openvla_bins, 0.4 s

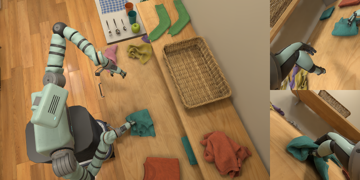R -13 225 1308, 57 -7 82, 67 -53 -51, 5, tips 11 30 105, 19 46 106, 7 48 106. L -111 -91 1260, 3 38 93, -99 -12 9, 61, tips 12 -3 105, 18 -76 105, 3 -76 105. Base. Camera 2130, -4 -38 -93

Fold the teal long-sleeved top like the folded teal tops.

128 128 128 128 128 128 1 128 128 128 128 128 128 128 128 128 128 128 128 128 128 128 191 128 128 128 128 128 128 128 128 128 43 127 128
